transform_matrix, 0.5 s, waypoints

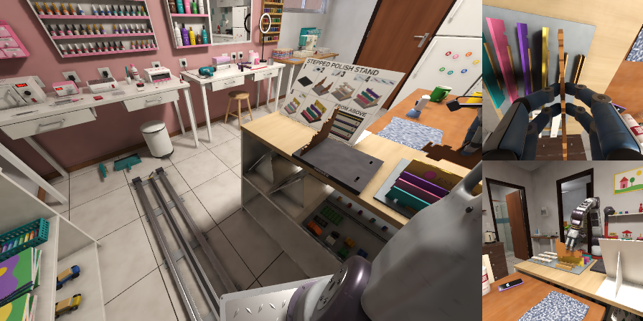R 580 -496 146, -15 -23 -96, 65 -76 8, 0, tips 18 -7 145, 18 8 146, -18 8 146, -18 -7 146. Base. Camera 333 178 407, 75 -11 -66, -14 -99 0
matrix: 0.748 0.646 -0.153 0.580 0.609 -0.759 -0.231 -0.496 -0.266 0.079 -0.961 0.146; gripper: 0.000; thumb: 0.018 -0.007 0.145; index: 0.018 0.008 0.146; middle: -0.018 0.008 0.146; ring: -0.018 -0.007 0.146
base: 0.000 0.000 0.000

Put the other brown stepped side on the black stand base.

matrix: 0.331 0.926 0.184 0.617 0.926 -0.281 -0.252 -0.405 -0.181 0.254 -0.950 0.175; thumb: 0.018 0.022 0.125; index: 0.018 -0.037 0.110; middle: -0.018 -0.035 0.112; ring: -0.018 0.037 0.112
